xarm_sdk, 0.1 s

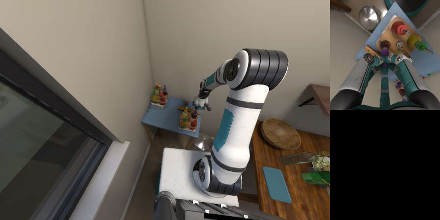R 543 -13 206, 0 0 -100, 41 91 0, 8, tips 0 -12 146, 12 -4 146, 7 10 145, -8 10 146, -12 -4 145. Base. Camera 13 194 945, 55 6 -83, 10 -99 0
arm.set_servo_cartesian([542.6, -13.5, 205.8, 180.0, 0.0, 156.1])
arm.set_gripper_position(45)
arm.move_thumb(0.0, -12.3, 145.5)
arm.move_index(11.8, -3.9, 145.7)
arm.move_middle(7.2, 9.5, 145.0)
arm.move_ring(-7.6, 9.8, 145.7)
arm.move_little(-12.2, -3.9, 145.1)
base.move(0.0, 0.0, 0.0)

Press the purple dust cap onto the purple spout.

arm.set_servo_cartesian([542.9, -13.7, 200.9, 180.0, 0.0, 156.1])
arm.set_gripper_position(0)
arm.move_thumb(0.0, 0.7, 137.6)
arm.move_index(-7.1, 2.0, 132.8)
arm.move_middle(-3.8, -3.5, 135.0)
arm.move_ring(5.4, -4.3, 133.7)
arm.move_little(5.8, -1.7, 134.1)
base.move(0.0, 0.1, 0.0)
